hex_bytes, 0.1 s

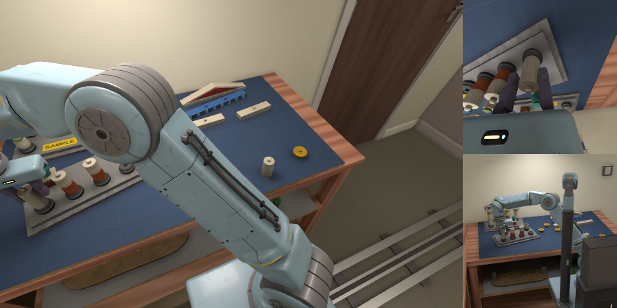R -445 416 245, 0 100 0, -92 0 -38, 35. Base. Camera 505, 0 75 66, 100 0 0

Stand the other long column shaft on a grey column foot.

7FC8077E28008008006AB800800800
